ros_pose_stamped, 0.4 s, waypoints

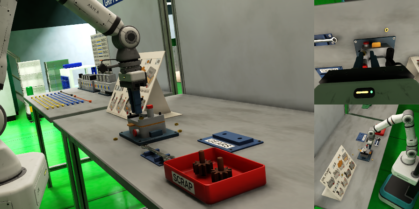R 473 146 104, 0 0 -100, -25 97 0, 20. Camera 355 -971 301, 16 97 -17, 97 -18 -13
pose: {position: {x: 0.4727, y: 0.1457, z: 0.1037}, orientation: {x: -0.128, y: 0.992, z: 0.002, w: 0.002}}
gripper: {position: 0.0200}

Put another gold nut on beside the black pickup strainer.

pose: {position: {x: 0.4191, y: 0.1954, z: 0.0897}, orientation: {x: -0.133, y: 0.991, z: 0.000, w: 0.002}}
